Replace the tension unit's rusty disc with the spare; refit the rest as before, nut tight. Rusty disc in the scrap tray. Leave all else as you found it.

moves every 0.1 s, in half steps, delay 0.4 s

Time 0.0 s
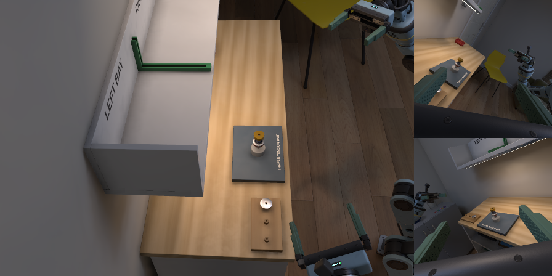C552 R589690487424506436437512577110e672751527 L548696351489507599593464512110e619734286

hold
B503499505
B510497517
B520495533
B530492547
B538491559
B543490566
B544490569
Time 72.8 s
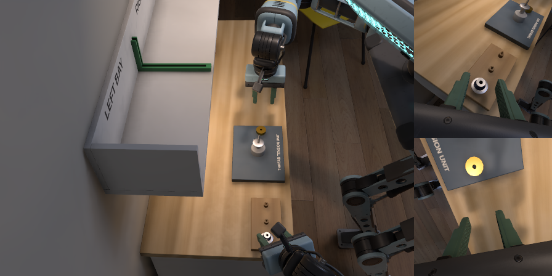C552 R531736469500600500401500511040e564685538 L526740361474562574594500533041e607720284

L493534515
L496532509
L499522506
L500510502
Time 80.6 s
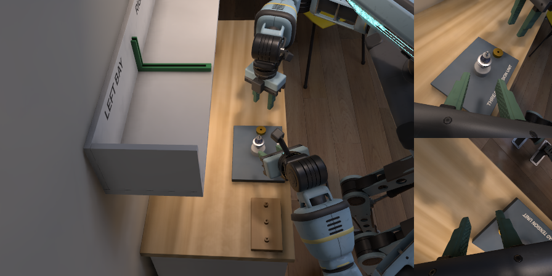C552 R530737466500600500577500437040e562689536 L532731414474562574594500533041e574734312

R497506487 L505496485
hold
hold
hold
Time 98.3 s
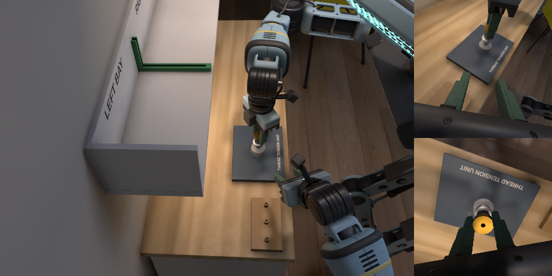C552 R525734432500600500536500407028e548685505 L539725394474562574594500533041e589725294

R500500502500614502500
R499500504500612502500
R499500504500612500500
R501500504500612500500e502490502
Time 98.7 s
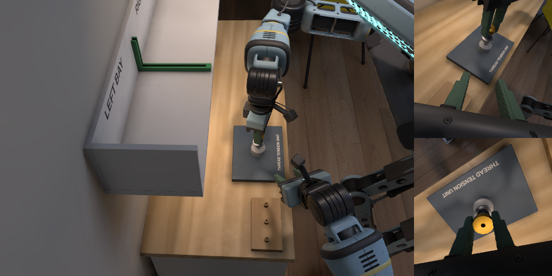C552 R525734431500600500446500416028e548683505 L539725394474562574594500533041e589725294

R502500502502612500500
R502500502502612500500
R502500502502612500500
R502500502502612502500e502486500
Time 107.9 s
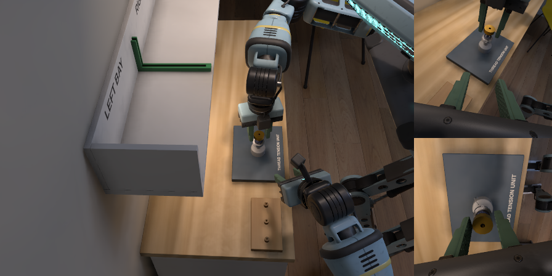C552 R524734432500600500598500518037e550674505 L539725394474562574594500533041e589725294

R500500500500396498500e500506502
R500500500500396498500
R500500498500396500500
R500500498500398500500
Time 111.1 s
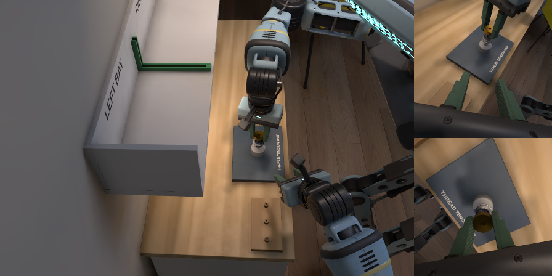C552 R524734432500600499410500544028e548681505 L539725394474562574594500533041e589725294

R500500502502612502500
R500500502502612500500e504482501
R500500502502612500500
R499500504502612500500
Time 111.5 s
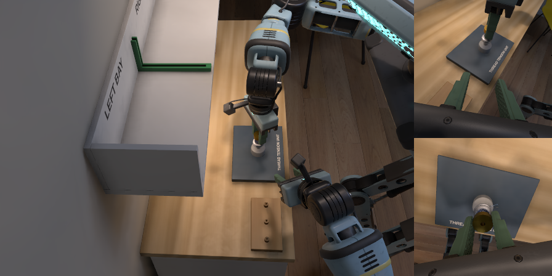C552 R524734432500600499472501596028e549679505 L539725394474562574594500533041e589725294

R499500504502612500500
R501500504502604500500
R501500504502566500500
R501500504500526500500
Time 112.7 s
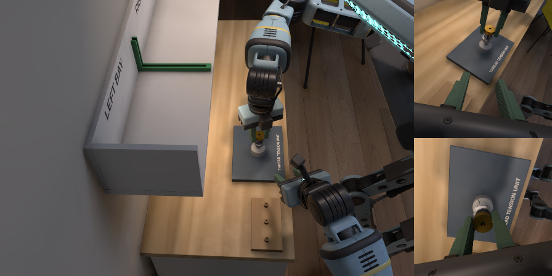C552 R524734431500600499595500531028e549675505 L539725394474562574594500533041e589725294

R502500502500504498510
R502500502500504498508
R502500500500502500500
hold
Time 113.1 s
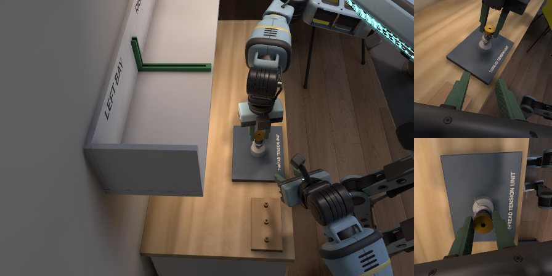C552 R524734432500600500599501512029e549674505 L539725394474562574594500533041e589725294

R498500500500492500500
R498500500500456500500e500500500
R500500500500418500500
R500500500500398498500
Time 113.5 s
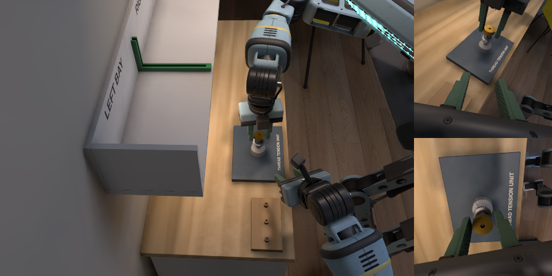C552 R525734432500600500599500510037e549674505 L539725394474562574594500533041e589725294

R500500500500394498500
R500500500500394500500
R500500498500396500500
R500500500500396500500e498504498
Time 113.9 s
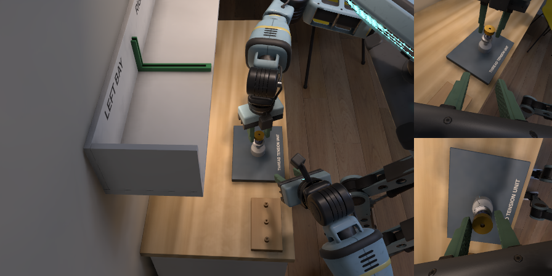C552 R524734432500600500591500541037e549674505 L539725394474562574594500533041e589725294

R500500500500402498500
R500500500500438498500
R500502500500478500500
R500500500
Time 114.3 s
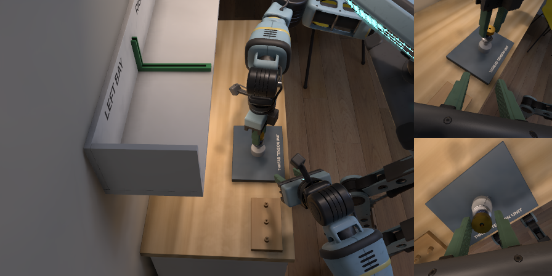C552 R524734432500600500536500593037e549678505 L539725394474562574594500533041e589725294

R500500500500500500463
hold
hold
hold
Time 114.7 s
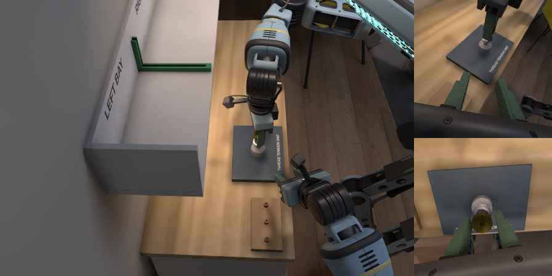C552 R524734432500600500489500599037e549678505 L539725394474562574594500533041e589725294

R500500502500504500500
R500500502500524500500
R500500502500542500500
R500500502500534500500
hold
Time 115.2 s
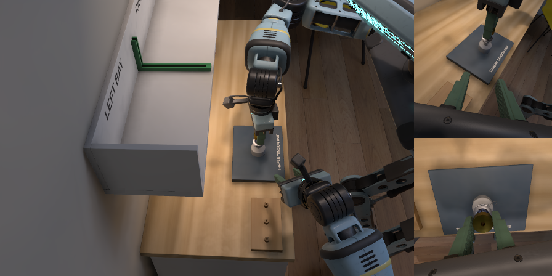C552 R524734432500600500489500599029e549678505 L539725394474562574594500533041e589725294

hold
R500500502502524500500
R500500502502544502500
R499500504502534502500
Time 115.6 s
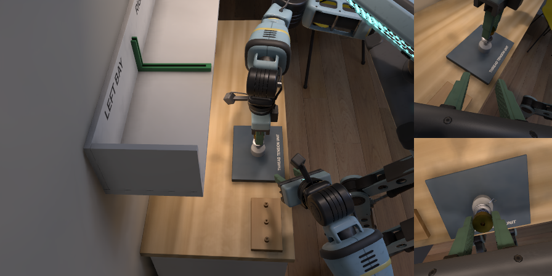C552 R525734432500600499508500600028e549678505 L539725394474562574594500533041e589725294

R499500504500512500500
hold
hold
R499500504500534500500
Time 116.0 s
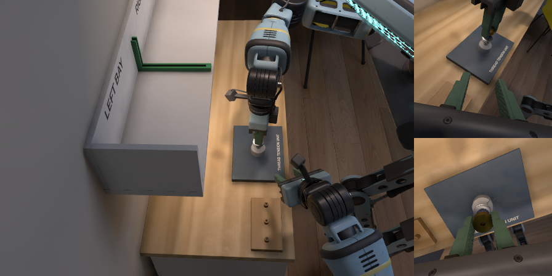C552 R525734432500600500525500597027e549678505 L539725394474562574594500533041e589725294

R499500504500560500500
R499500504502548500500
R499500504502524500500
hold
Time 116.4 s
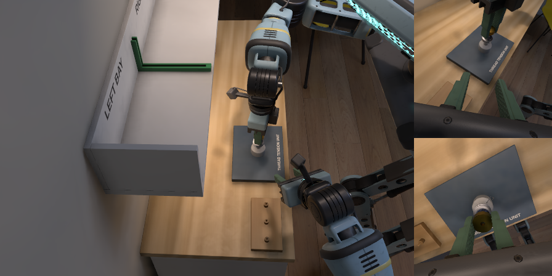C552 R525734431500600499529501596027e549678505 L539725394474562574594500533041e589725294

hold
R499500504500536500500e502490500
R499500504500562500500
R499500504502550500500
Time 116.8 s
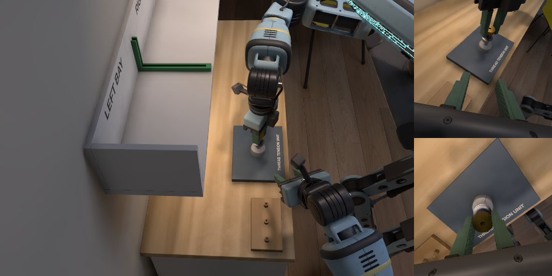C552 R525734431500600500553501585027e549677505 L539725394474562574594500533041e589725294

hold
hold
R502500502500504498500
hold
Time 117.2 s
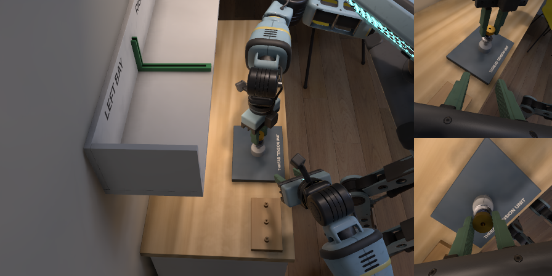C552 R524734431500600499570501571029e549676505 L539725394474562574594500533041e589725294

R502500502500506498500
R502500502500526500500
R502500502502544500500
R502500502502534500500
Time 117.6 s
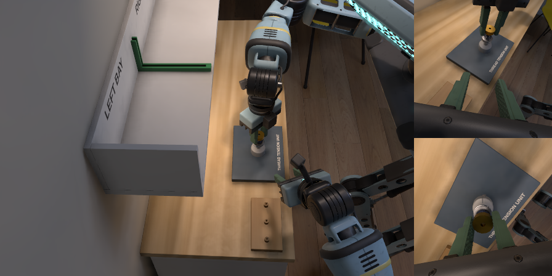C552 R524734432500600500576501565029e549676505 L539725394474562574594500533041e589725294

hold
hold
R502500502500524498500
R502500502500544498500
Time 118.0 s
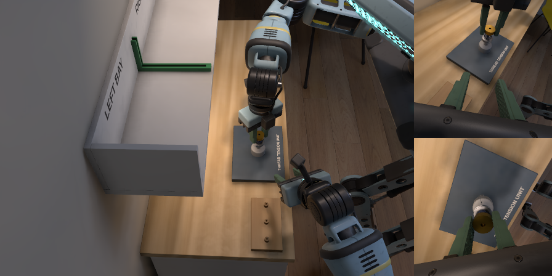C552 R524734432499600500587501550029e549675505 L539725394474562574594500533041e589725294

R502500502500534500500
hold
hold
R502500500500534500500
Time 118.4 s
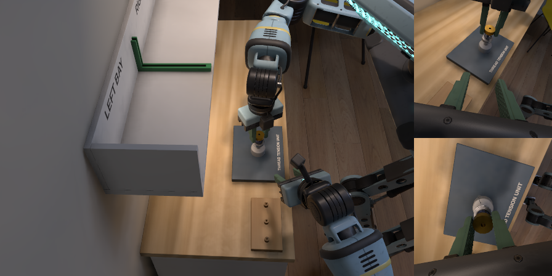C552 R524734432500600500593500537028e549675505 L539725394474562574594500533041e589725294

R502500500500560500500e503484497
R502500500500548500500
hold
hold
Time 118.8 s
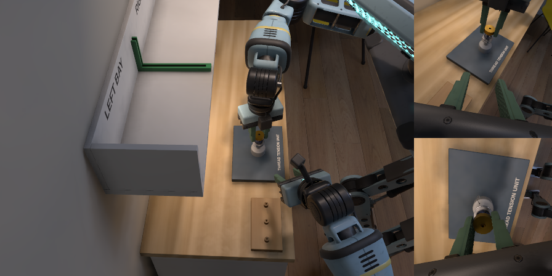C552 R524734432500600500596500527027e549675505 L539725394474562574594500533041e589725294

hold
R502498500500504500510
R502498500500504500508
hold
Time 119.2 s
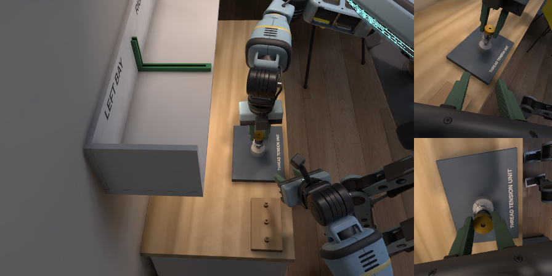C552 R524734432500600500600500502028e550673505 L539725394474562574594500533041e589725294

hold
R500500500500476498500
R500500500500434498500
R500502500500406500500
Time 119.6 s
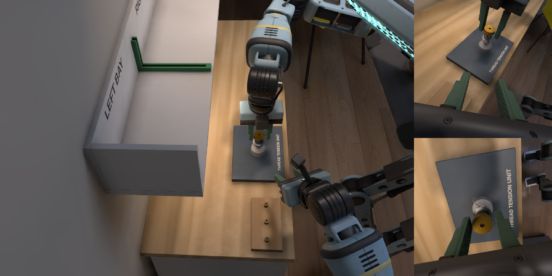C552 R525734432500600500600500500036e550672505 L539725394474562574594500533041e589725294

R500502500500398500500
R500500500500396498500
R500500500500394498500
R500500500500394500500
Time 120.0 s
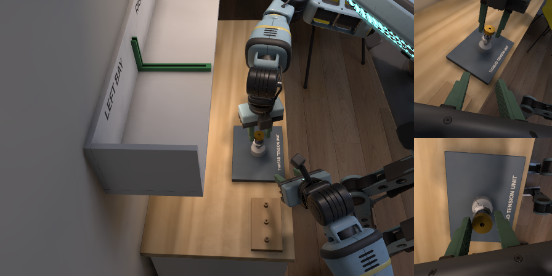C552 R525734432500600500595500532036e549673505 L539725394474562574594500533041e589725294

R500500500500394500500
R500500500500418498500
R500500500500460500500
hold
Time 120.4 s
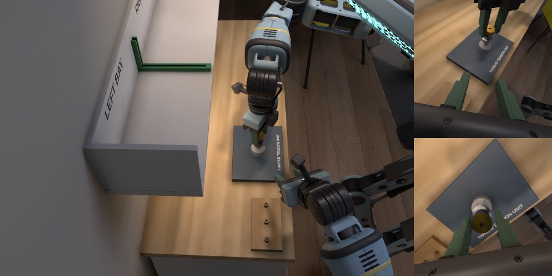C552 R524734432500600500545500589036e549677505 L539725394474562574594500533041e589725294

R500500500
R498500500500500500463
hold
hold
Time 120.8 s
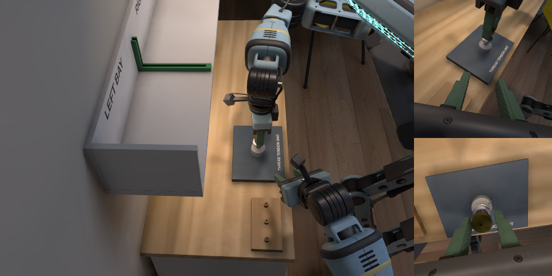C552 R525734432500600500500500600036e549679505 L539725394474562574594500533041e589725294

hold
R502500502500514500500e502492500
R502500502500536500500
R500500502500540500500
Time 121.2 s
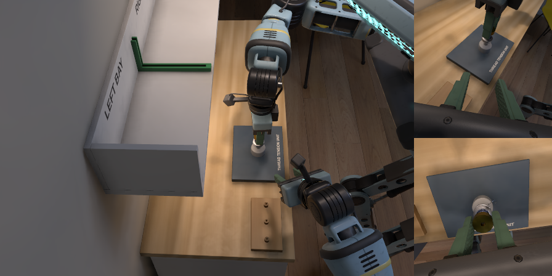C552 R524734432500600500499500600029e549679505 L539725394474562574594500533041e589725294

R498500502500524500500
hold
hold
R499500504502526500500
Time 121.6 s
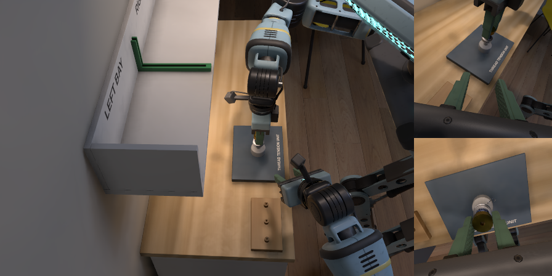C552 R525734432500600500514500599029e549678505 L539725394474562574594500533041e589725294

R499500504502546500500
R499500504500536500500
hold
hold
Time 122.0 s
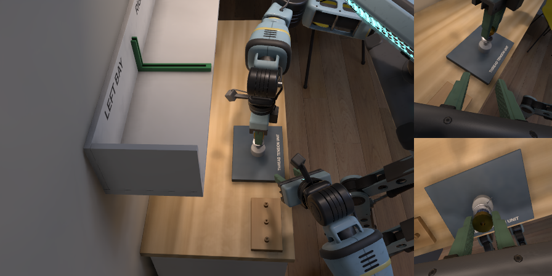C552 R525734432500600499521501598029e549678505 L539725394474562574594500533041e589725294

R499500504502524500500
R499500504502544500500
R502500502502532500500
hold
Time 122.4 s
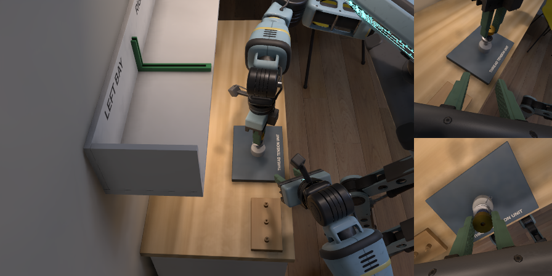C552 R524734431500600499540501592027e549677505 L539725394474562574594500533041e589725294

R501500504500508498500
R501500504500508498500
hold
hold
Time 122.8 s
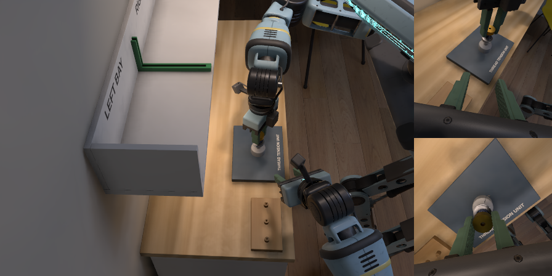C552 R524734431499600500556500583027e549677505 L539725394474562574594500533041e589725294

R501500504502530500500
R501500504502548500500
R499500504500538500500
hold
hold
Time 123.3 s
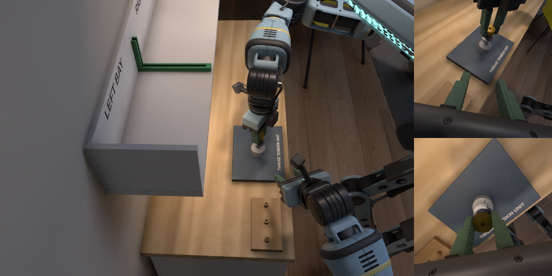C552 R524734431500600499557501582027e549677505 L539725394474562574594500533041e589725294

R501500504502504498516
hold
R500500502500504500500
hold
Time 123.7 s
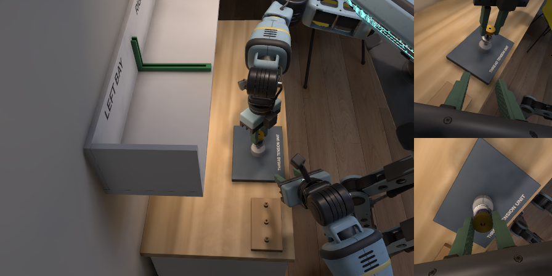C552 R524734431500600499573501569028e549677505 L539725394474562574594500533041e589725294

R500496498500500500500
R500482498500494500500
R502466500500486500500e506474501
R511454506499478504500e510470512
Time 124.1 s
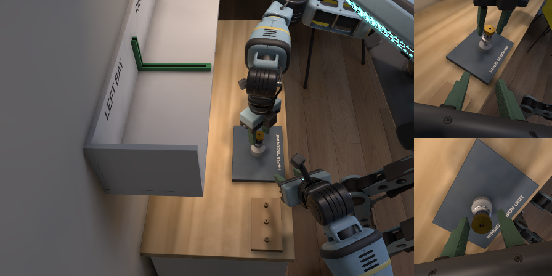C552 R524734432500600500574500567044e549676505 L539725394474562574594500533041e589725294

R520450513497474512500
R535462520494476519500
R544474524490478525500
R550482525490480526500
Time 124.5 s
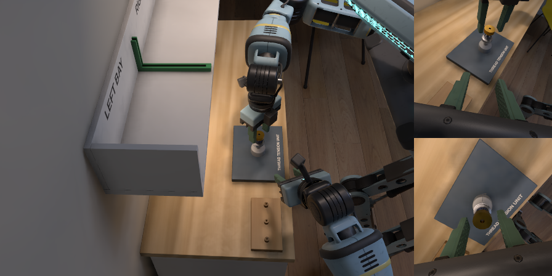C552 R525730432500600500571500571044e550674505 L539725394474562574594500533041e589725294

R552484526490480526500
R551484528490480526500
R548484525490480526500
R539486519493484521500
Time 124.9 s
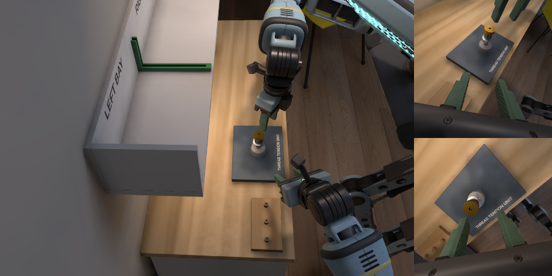C552 R531722436487599494556512582044e554669514 L539725394474562574594500533041e589725294

R528492514495490513500
R515496507497496505500
R503498503500498502500
R500500500
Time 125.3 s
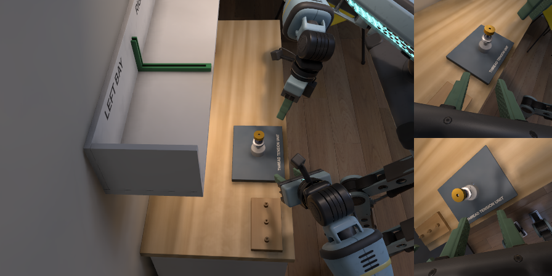C552 R542718441468593484539528588044e560667527 L539725394474562574594500533041e589725294

hold
hold
hold
hold
